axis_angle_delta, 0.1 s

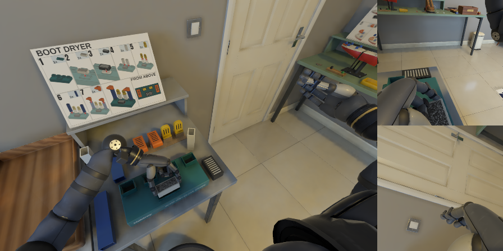R 378 -442 429, 83 52 17, 55 -78 -29, 96, tips 15 -12 123, 21 106 124, 4 106 125, -13 107 122, -28 104 102. L 360 -30 101, -65 -12 -75, -16 99 -2, 51, tips 15 -2 125, 15 -90 125, 6 -45 63, -10 -42 56, -22 -42 51. Base. Camera 126 -27 640, 65 -22 -73, -33 -94 0

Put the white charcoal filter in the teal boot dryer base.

right position: 0.0 0.0 0.0
left position: 0.0 0.1 -0.4; rotation: 0.49 -0.87 0.08 3.0; gripper: 3.6; thumb: 0.2 -3.0 -0.2; index: 0.2 3.0 -0.3; middle: 0.0 0.0 0.0; ring: 0.0 0.0 0.0; little: 0.1 0.1 0.0
base: 0.0 0.0 0.0
